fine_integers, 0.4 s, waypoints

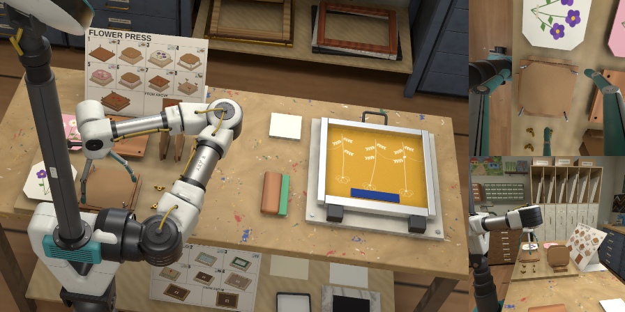R 377 52 88, 1 -1 -100, 92 -39 1, 175, tips 0 -95 199, 83 48 199, -83 49 199. Base. Camera -742 -410 1695, 62 3 -78, 12 -99 6
37678,5160,8841,26107,17205,38,17490,0,-9548,19949,8310,4846,19949,-8290,4854,19935,0,0,0

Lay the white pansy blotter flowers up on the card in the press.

37711,12515,9786,21268,23035,-71,17490,0,-9564,19942,8308,4831,19957,-8261,4863,19916,-2,10,-3
